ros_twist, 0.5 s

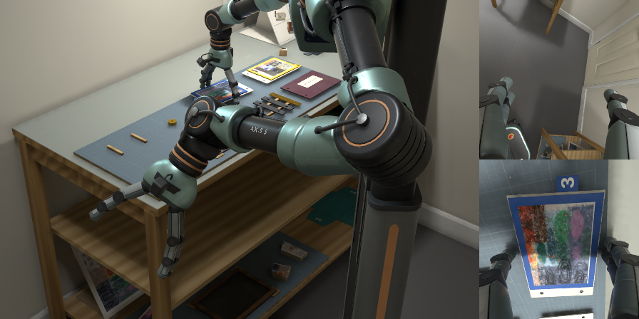R 294 -649 24, 1 -1 -100, 70 -72 1, 126, tips 0 -73 145, 12 71 147, -12 71 147. L 379 409 282, 55 31 -77, 80 -44 40, 126, tips 0 75 145, 12 -74 147, -12 -74 147. Base. Camera 186 1311 1008, 2 -85 -53, -100 -3 1

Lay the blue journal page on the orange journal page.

right_twist: {linear: {x: -0.001, y: -0.001, z: 0.001}, angular: {x: 0.00, y: 0.00, z: 0.00}}
right_gripper: {position: 0.092}
right_thumb: {thumb_x: 0.000, thumb_y: 0.007, thumb_z: 0.003}
right_index: {index_x: 0.000, index_y: -0.016, index_z: 0.002}
right_middle: {middle_x: 0.000, middle_y: -0.015, middle_z: 0.002}
left_twist: {linear: {x: 0.000, y: 0.000, z: 0.000}, angular: {x: 0.00, y: 0.00, z: 0.00}}
left_gripper: {position: 0.126}
left_thumb: {thumb_x: 0.000, thumb_y: 0.000, thumb_z: 0.000}
left_index: {index_x: 0.000, index_y: 0.000, index_z: 0.000}
left_middle: {middle_x: 0.000, middle_y: 0.000, middle_z: 0.000}
cmd_vel: {linear: {x: 0.000, y: 0.000}, angular: {z: 0.000}}
